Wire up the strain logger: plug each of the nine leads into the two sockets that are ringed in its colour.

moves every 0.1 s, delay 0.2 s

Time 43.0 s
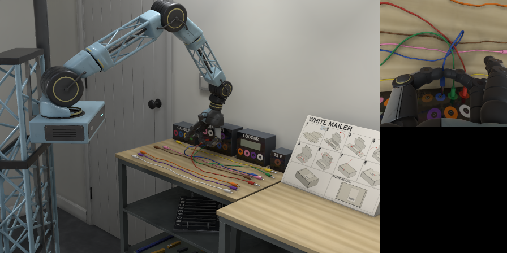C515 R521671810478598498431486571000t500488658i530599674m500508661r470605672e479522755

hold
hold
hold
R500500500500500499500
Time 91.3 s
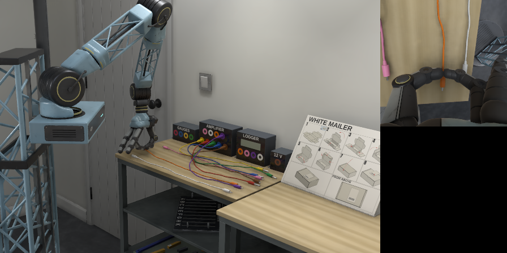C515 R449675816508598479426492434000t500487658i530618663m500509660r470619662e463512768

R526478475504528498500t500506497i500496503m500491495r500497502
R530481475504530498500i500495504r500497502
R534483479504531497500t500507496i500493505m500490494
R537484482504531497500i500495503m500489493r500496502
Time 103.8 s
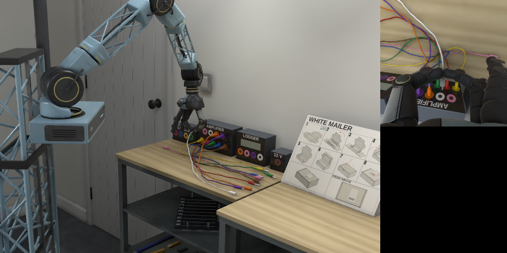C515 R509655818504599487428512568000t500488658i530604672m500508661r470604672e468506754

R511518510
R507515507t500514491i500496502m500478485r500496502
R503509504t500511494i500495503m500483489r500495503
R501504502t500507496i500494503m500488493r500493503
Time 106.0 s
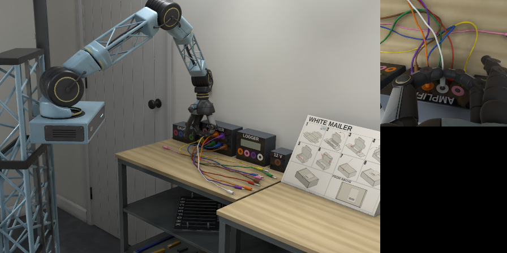C515 R519663827506599489428512568000t500488658i530595676m500508661r470595676e473517760

R503495505507498498500t500510494m500484490
R504495506506498499500t500509495m500485491
R506494509504498499500m500486492
R510495511t500509495m500487492
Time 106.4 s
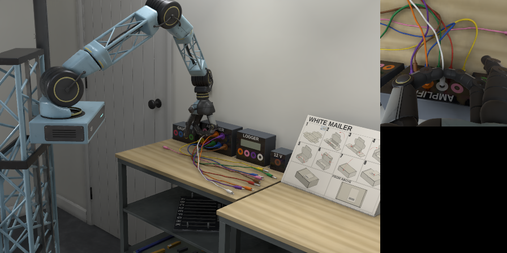C515 R520663828508600496426509567000t500487659i530595676m500508661r470595676e473515757

R511497512
R513495514502500499500
R515495515t500508494m500487492
Rt500508495
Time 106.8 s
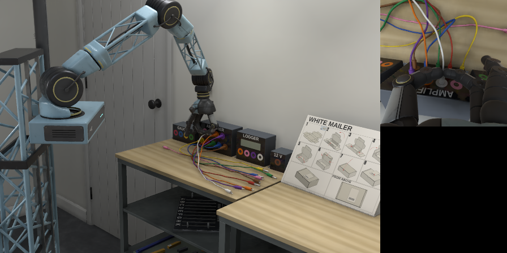C515 R520662829507600497426507567000t500487659i530595676m500508661r470595676e474516757

R511496511
R506497506
R502498502m500488493
R499499500
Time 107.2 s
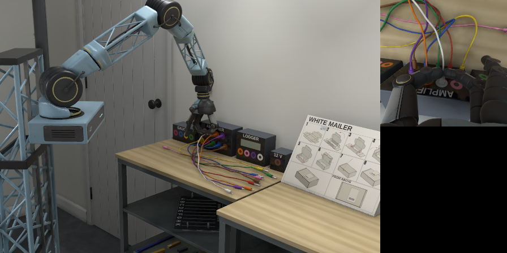C515 R520662829508600498426507567000t500488659i530595676m500509661r470595676e474515756

R499499499
hold
Rt500507495m500489493r500499500
Rm500488493
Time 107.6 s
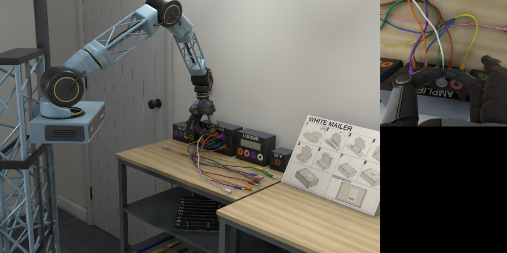C515 R520662829508600499426507567000t500487660i530595676m500508661r470595676e473514756

Rr500500499
Rt500504496i500507497m500493495r500508496
R500499500t500497498i500520489m500503497r500517491
Rt500493498i500523486m500509498r500524486
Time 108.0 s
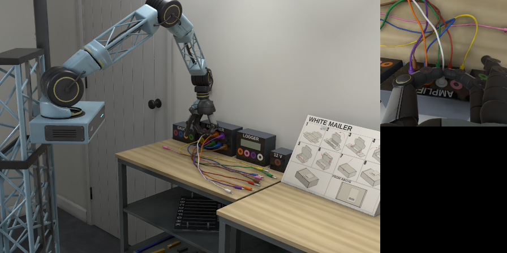C515 R520662829508600499426507567000t500487659i530596675m500508661r470596675e473514756

R500497500t500492499i500519487m500511499
R498490499t500492500i500514489r500514490
R495483499500499500500t500496500m500504501r500509493
R487480500500494501500t500499500
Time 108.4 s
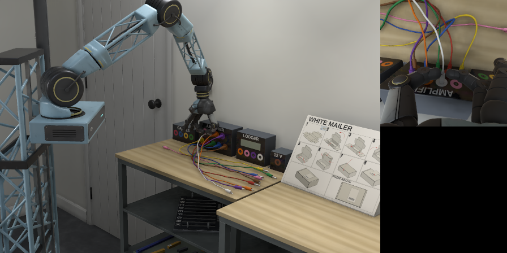C515 R520660829508600499426507567014t500480658i530620661m500518660r470619662e473513755

R478484502500488501500t500502500m500499500
R472492505500480502500t500503500i500500501m500498499
R467499507500473503500t500506498i500496504m500494497r500498502
R465504508500469503500t500500501i500499500m500499500r500500499
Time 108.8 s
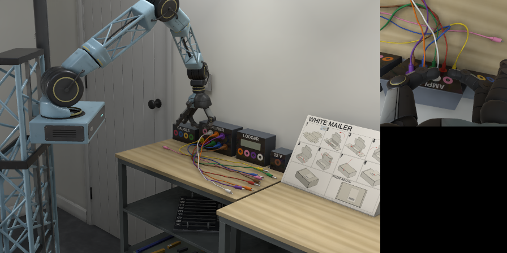C515 R512654830507600500415506553015t500480658i530625656m500518660r470624657e470507752

R465506508500468503500t500502499i500498501m500495499r500499501
R464507508499469503500t500499501i500502498m500501502r500502498
R465509508499470503500i500503497r500504496
R464511509499469503500i500503497r500503497
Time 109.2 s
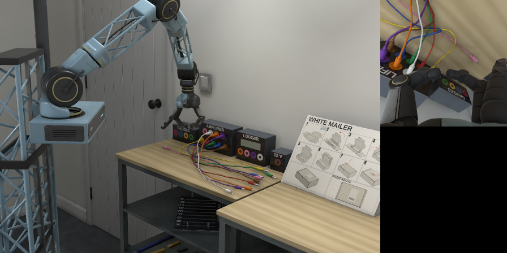C515 R497656834503600502400503509009t500482657i530619662m500514659r470622660e472509751

R465511509499470503500i500503497r500503497
R467512508499472503500i500503497r500504496
R470511507498476502500i500507494
R477509505499484502500
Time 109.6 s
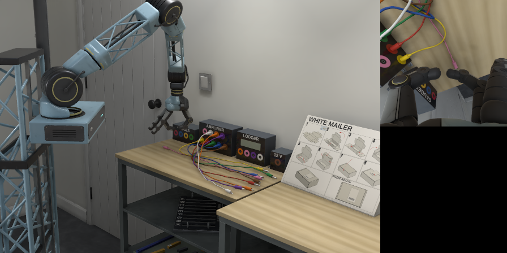C515 R482661837499600500406499466011t500482658i530618663m500516660r470622660e475513753

R483506504500491501500i500508493
R491503501500496500500i500503497
R495501500
hold
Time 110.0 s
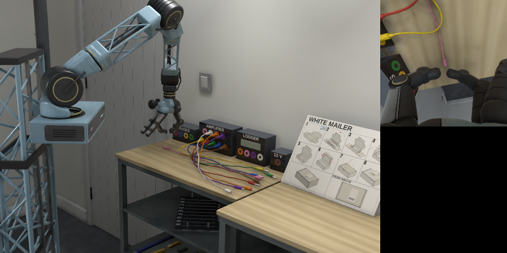C515 R474664839498600498413497450011t500482658i530625657m500516660r470622660e475516756

R500500500500500501500
hold
hold
hold
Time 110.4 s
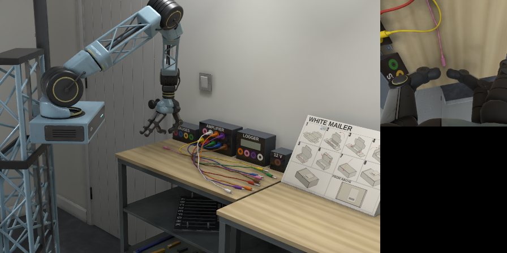C515 R474664839497600498414496450011t500482658i530625657m500516660r470622660e475516756

R501508498500496500500
R502516496500491500500
R503526495500487500500
R503531495500485499500
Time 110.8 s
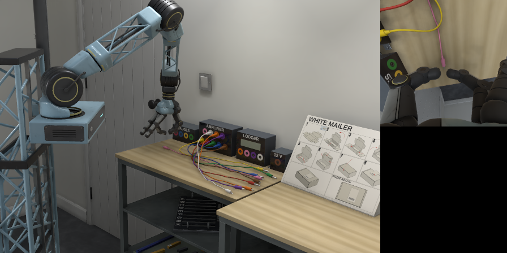C515 R474667839497600498417496444011t500482658i530625657m500516660r470622660e476519756

R502532496500489500500
R501528498500495500500
R500521499
R500514499t500502500m500498500r500503497
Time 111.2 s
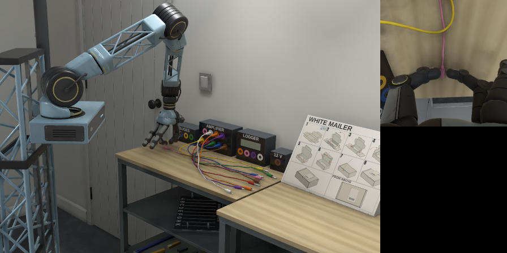C515 R475680837497600497426496432011t500482658i530625657m500516660r470622660e480528759

R500507500500500499500t500505500m500495500
R500502500499500499500m500495500
R499499500498500499500t500504500m500495500
R500499500498500499500t500504500m500495500
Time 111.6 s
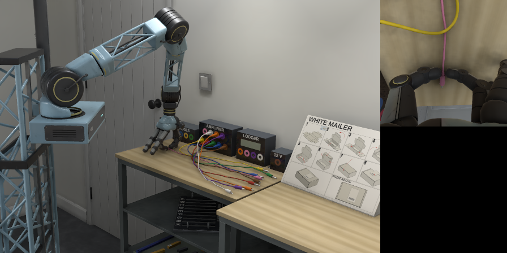C515 R475684837498600497427496432004t500485658i530625657m500513660r470621660e480530761

R500500500498500498500t500499499m500499499
R500500500498500498500t500503497i500496503m500493495r500502498
Rt500506497i500493506m500489494r500498501
R500500500499500500500t500505498i500493506m500491496r500497503
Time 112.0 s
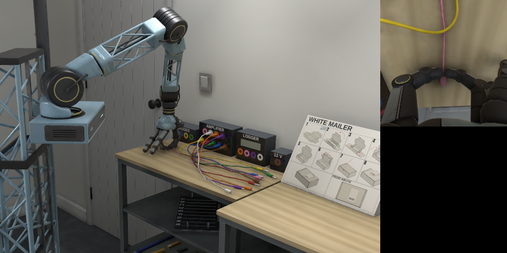C515 R475684837500600494427496432001t500486657i530624657m500510660r470621661e478530764

Rt500503499i500493506m500496499
Ri500492506m500495498r500500499
R500500500499500499500t500503498i500493505m500494497r500499501
R500500500492501496500t500504498r500496502
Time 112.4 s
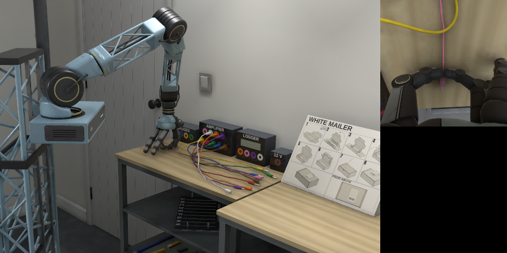C515 R475684837500600493427495432000t500487657i530615665m500509659r470616664e478530764

R499499501486501493500i500495503m500493496r500494504
R498490502489500494500t500505498i500495503m500492496r500497502
R499480500495500497500t500505497i500495503m500491495
R501469495499502499500t500506497i500495503m500490495r500504497e497481489
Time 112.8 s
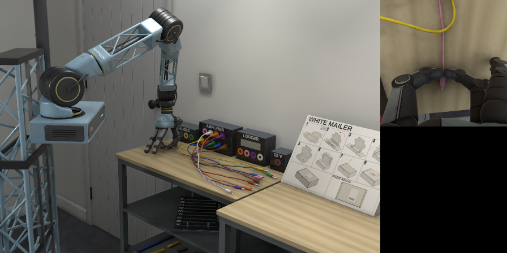C515 R475683837507598479426491434000t500487657i530609669m500509660r470608670e473530772

R499465491500506499500i500493504m500489494r500503498
R498470482501516499500t500507496i500493504r500501499
R497476473502526498500t500508496m500488493
R499480468502532498500m500487492
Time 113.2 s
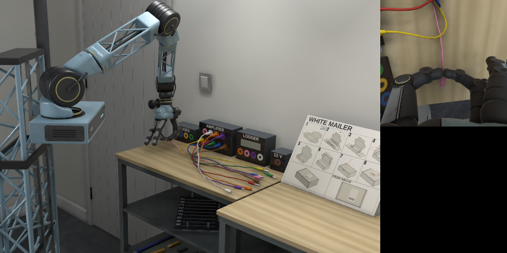C515 R475670833506598479419493442000t500487658i530602673m500508660r470608670e471520766

R502481470502534498500t500509495i500500499r500504497
R506482474502535497500i500502499m500485491r500506496
R509483476501535497500t500510494i500503498r500507495
R513484481501535497500m500484490r500507495
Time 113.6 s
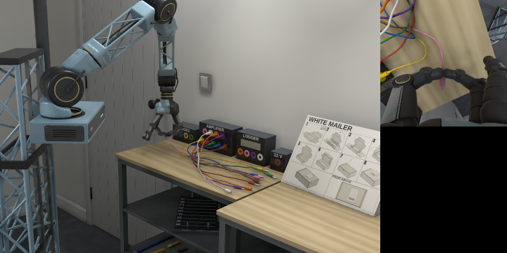C515 R475662821501598481401498488000t500488658i530600674m500508660r470605672e467507757

R518486487500535497500t500511494i500502499
R523489494499535497500i500501500m500482489
R527492502499534497500
R535494511499531497500t500512492i500498501m500481487r500504497
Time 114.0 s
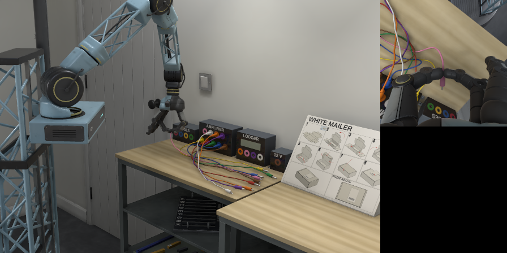C515 R482655815496598483408503539000t500488658i530603672m500509660r470608671e465501752

R540495519499526497500t500513492m500480487
R541498525499516498500i500497501m500479486r500503498
R537501527
R528509523t500514491i500498501m500478485r500503498
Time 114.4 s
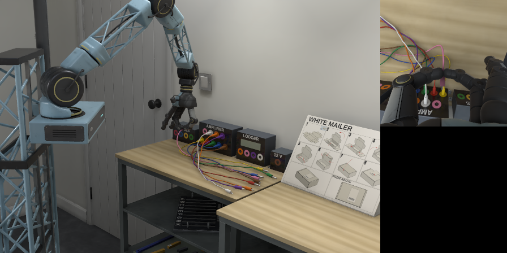C515 R498653822493598484429506570000t500488658i530601673m500509661r470607671e468507756

R518516516500500499500i500498501m500477484r500502499
R511518510
R507515507i500497502m500478485r500499500
R504510504t500511493i500495502m500482488r500498501
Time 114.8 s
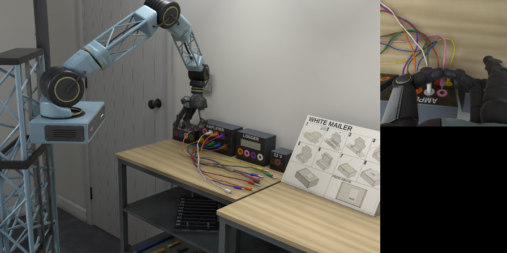C515 R507659830493598483430507571000t500488658i530598674m500509661r470609670e472517762

R502505502t500508495i500494503m500487492r500496503
Ri500496501r500494504
Ri500499500r500496502
Rr500500499
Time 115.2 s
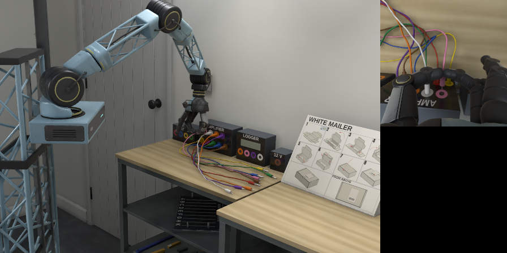C515 R509662831493598483430507571000t500488658i530593677m500509661r470606672e473520763

Ri500502500r500501499
Rr500497501
Ri500501500r500494503
hold
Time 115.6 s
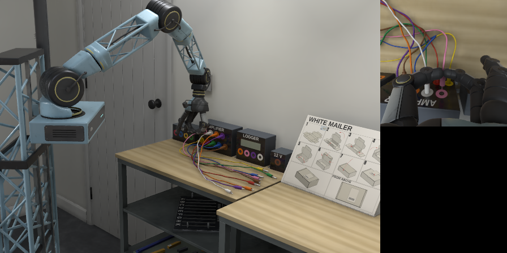C515 R509662831494598484430507571000t500488658i530595677m500509661r470604672e473520763

R502500502501500500500r500495502
R505501503
R506501504r500496501
R505500504500499500500
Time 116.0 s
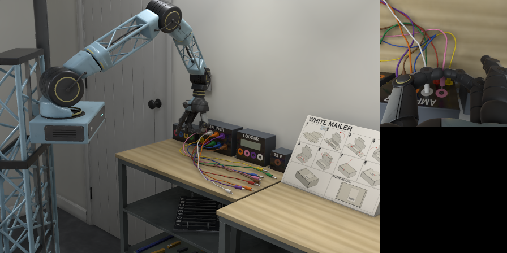C515 R510662832494599484430507571000t500488658i530594677m500509661r470596675e473520763

R505499506
R505499505
R504500503
hold
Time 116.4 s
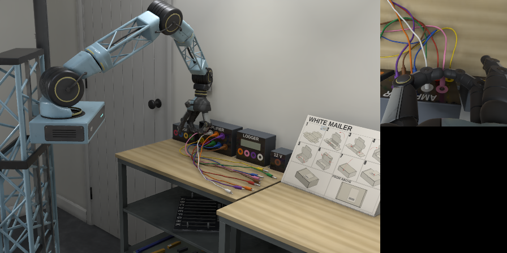C515 R512662834493599484429507570000t500488658i530594677m500509661r470594676e474522764

Rt500509495m500485491
R500499500t500511493m500483489r500501500
R500499500500500499500t500512493m500481488
R501499501502499497500t500511493m500482488
R502500502504498496500t500508495i500498501m500487492r500497501
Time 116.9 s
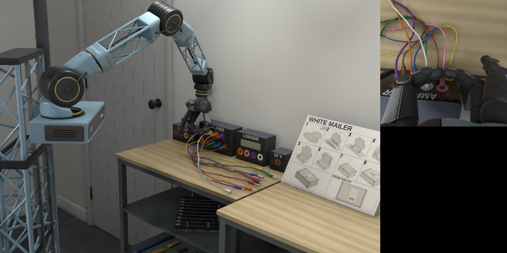C515 R512662834494599484429507570000t500488658i530594677m500509661r470595676e474523764

R502500502506497495500t500505497i500497501m500491495r500496502
R502500502506497495500i500498501r500498501
R502498502506497495500t500506496i500500499m500490494
R503498503505497495500m500489494r500501499
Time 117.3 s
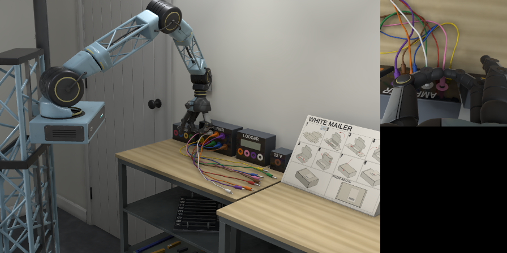C515 R513662834500599490427507568000t500488659i530593677m500509661r470592677e472519762

R506498507503498497500t500507495i500502499m500488493r500502499
R509497510t500508495
R511497511
R513496513
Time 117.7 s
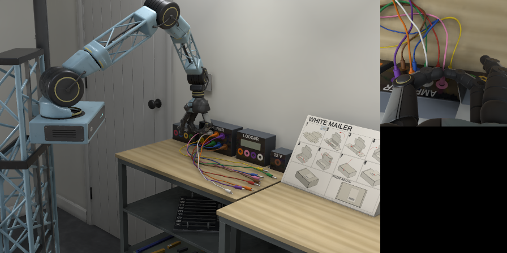C515 R514662836505600495426507567000t500488659i530594676m500509661r470593676e472517762

R514496515
hold
R510497510
R505498505
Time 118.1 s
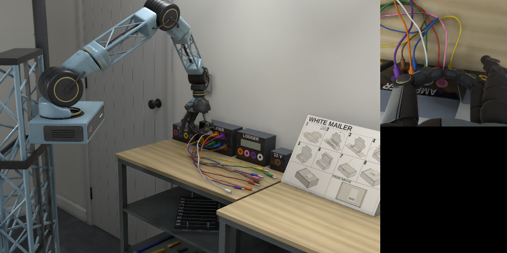C515 R514662836504600494426507567000t500488659i530594676m500509661r470594676e472518763

R501499502
R498500499
R498500498
Rt500507496m500490494
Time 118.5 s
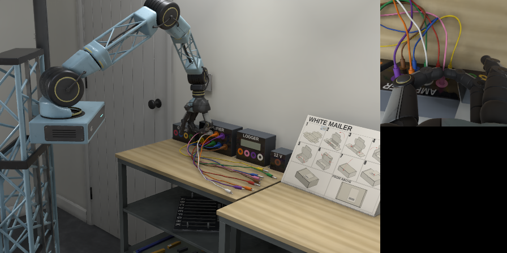C515 R514662836505600495426507567000t500488659i530594676m500509661r470594676e471516762

Rt500507495m500489493
Rm500488493
Rm500489493r500501500
Rt500504496i500508496m500493495r500508496
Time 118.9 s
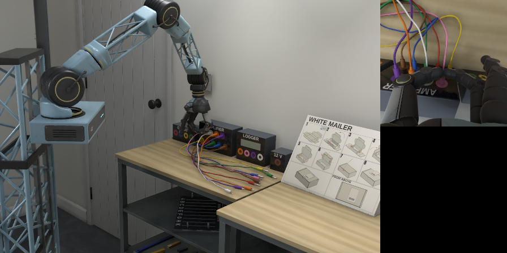C515 R514662836505600495426507566000t500488659i530594676m500509661r470594676e471516762

R499500499t500497498i500520489m500503497r500517491
Rt500492500i500519489m500509499r500526484
R499497499t500491500i500520487m500510500r500519487
R499489499t500493500i500514489r500514489
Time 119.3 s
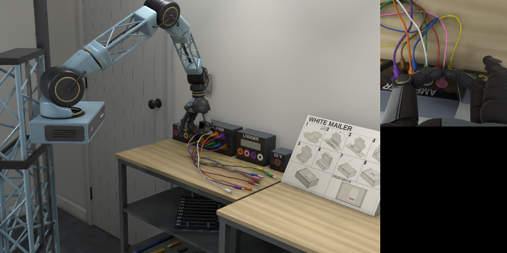C515 R513662835505600495426507566000t500486658i530607670m500510659r470606671e471516762

R498481496t500497499i500510492
R500478483501503500500m500501500
R504480469501507501500t500502500m500498500
R509487454501513501500
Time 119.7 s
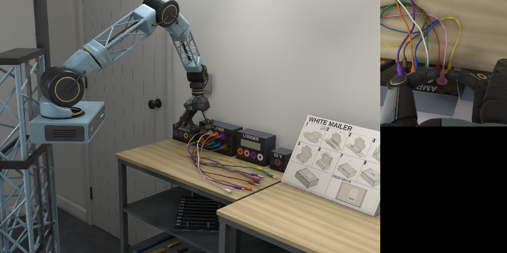C515 R513657834506600496426507567016t500479658i530622660m500519660r470623658e469511758

R511493445501518502500
R512496441501521502500
R513496439501522502500
R512496440502522501500
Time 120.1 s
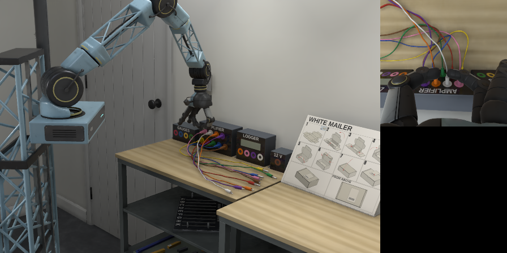C515 R516652814503600497441505581013t500481658i530625657m500517660r470624657e469502745

R512496441502522501500
R512497440501521501500
R512499441501521501500
R513499441502521501500
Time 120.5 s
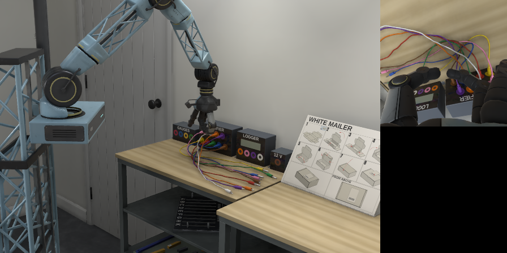C515 R521650789501600499470501596012t500481658i530625657m500517660r470624657e468495731

R512499441502522501500
R512499440502522500500
R512500440502521500500
R512501441502521500500
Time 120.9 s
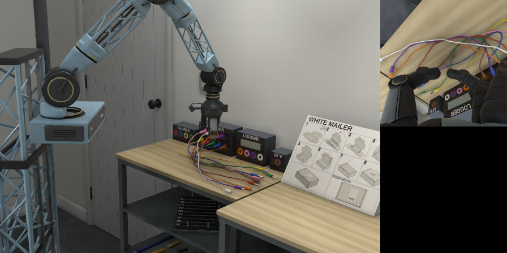C515 R526650764500600502502498600012t500481658i530625657m500517660r470624657e467491718

R512502441501521500500
R512502441501522500500
R511502442502521499500
R511502444501518499500
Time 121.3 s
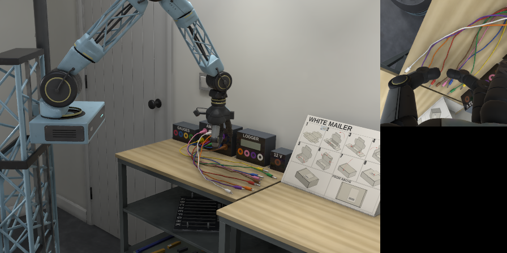C515 R531651738501600504533495594012t500481658i530625657m500517660r470624657e467489705

R510502449501515499500
R508502463500509500500
R505501475500504500500
R503500488
